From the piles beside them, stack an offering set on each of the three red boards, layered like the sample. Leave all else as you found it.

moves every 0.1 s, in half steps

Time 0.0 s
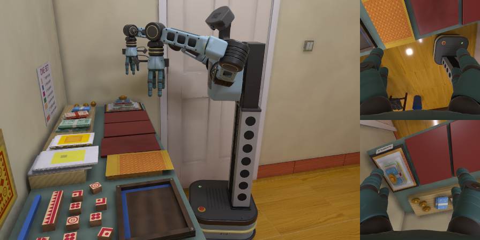C519 R434558628500600500496500400112t519434631i519566631m481566631r481434631e499518666 L479557504500600500504500600112t519566631i519434631m481434631r481566631e552522489

R504500501 L504498501
B499503504
B495510514
R504498500 B489519527
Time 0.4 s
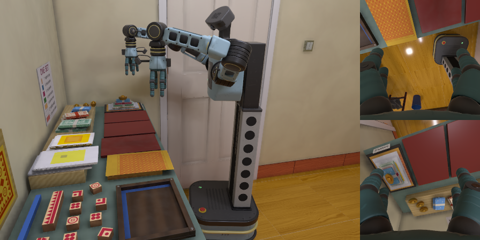C519 R434559623501600500499500400112t519434631i519566631m481566631r481434631e499518663 L483556500500600500501500600112t519566631i519434631m481434631r481566631e554522487

B483528541
B479536553
L507502494 B475543563
B472548570
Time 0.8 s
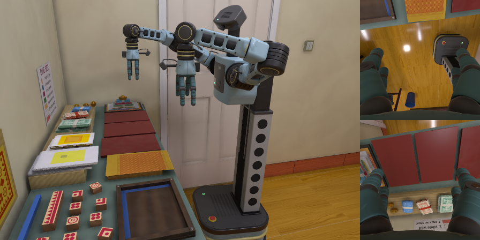C519 R444558583500600500515500401112t519434631i519566631m481566631r481434631e500517637 L512557470500600500485500599112t519566631i519434631m481434631r481566631e581522470

B469550574
B468551576
B469550575
B471548571
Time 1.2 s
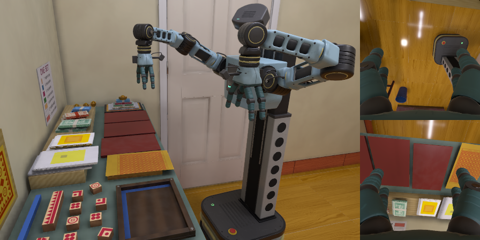C519 R464558538500600501534500406112t519434631i519566631m481566631r481434631e509518598 L552557440500600500466500594112t519566631i519434631m481434631r481566631e625522454

B474543564
B477538555
B482530544
B488522532
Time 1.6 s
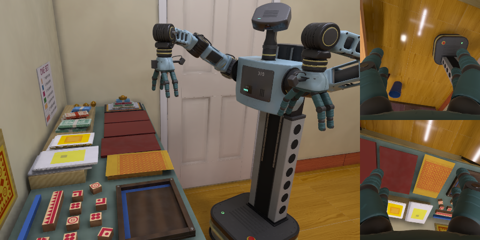C519 R489558502500600501550501414112t519434631i519566631m481566631r481434631e522518571 L594557422500600500449499586112t519566631i519434631m481434631r481566631e660521448

B494512518
hold
hold
hold
